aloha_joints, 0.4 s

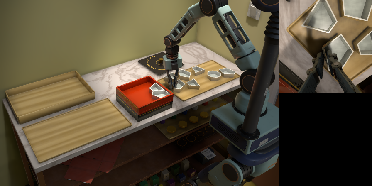R joints -10 41 -4 102 -2 39 32, 518 35 853, -3 -8 -100, -39 -92 9, 13. Torso joints 370. Base. Camera -617 995 1830, 69 -44 -58, -54 -84 1
[-0.174, 0.723, -0.077, 1.778, -0.042, 0.683, 0.550, 0.09, 0.370, 0.000, 0.000, 0.000]

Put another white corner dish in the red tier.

[-0.174, 0.724, -0.077, 1.777, -0.042, 0.684, 0.550, 0.00, 0.370, 0.000, 0.000, 0.000]
